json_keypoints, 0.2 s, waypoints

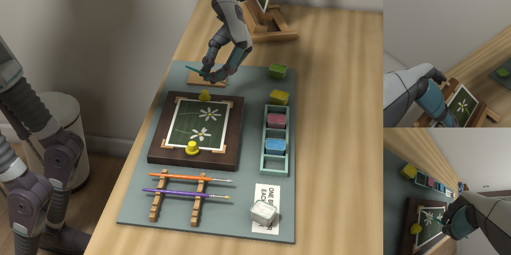R 575 -2 132, -44 -47 -76, 79 -61 -8, 2, tips 21 46 153, 34 68 155, 10 68 155. L 636 473 223, 0 0 -100, -100 0 0, 119, tips 21 13 152, 30 -130 154, 6 -130 154. Camera 833 -976 781, -23 74 -63, 96 29 -1
{"right": {"points": [628.5, 54.5, 223.1, 566.7, 4.2, 132.7, 583.8, -9.0, 130.9], "thumb": [20.9, 46.1, 153.1], "index": [33.6, 67.9, 154.5], "middle": [9.6, 68.5, 154.7]}, "left": {"points": [635.6, 473.6, 342.8, 566.4, 473.4, 222.6, 705.4, 473.3, 222.9], "thumb": [21.3, 13.5, 151.9], "index": [29.9, -129.6, 153.6], "middle": [5.7, -130.1, 154.5]}}

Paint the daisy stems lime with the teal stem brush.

{"right": {"points": [599.9, 13.4, 220.8, 542.0, -41.2, 130.4, 558.1, -52.9, 129.4], "thumb": [22.3, 60.5, 148.7], "index": [32.1, 60.6, 151.9], "middle": [8.1, 61.1, 151.5]}, "left": {"points": [636.2, 472.2, 342.1, 566.6, 472.2, 222.1, 705.6, 472.2, 222.0]}}
